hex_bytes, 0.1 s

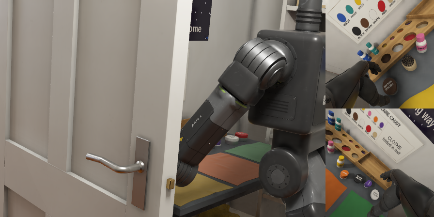R 322 349 1941, 0 100 0, -80 0 59, 96, tips 15 -12 123, 21 106 124, 4 106 125, -13 107 122, -28 104 102. L -73 467 1614, 0 100 0, 64 0 -77, 72, tips 15 -3 124, 24 -91 125, 6 -90 125, -10 -40 66, -21 -39 60. Base. Camera 537, 2 20 98, 100 -8 0

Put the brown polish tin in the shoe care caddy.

8008008008008008000008008008008008008008008008008008008008008008007FA80A8728008008003FC800800800800800800800800800800800800800800800800800800
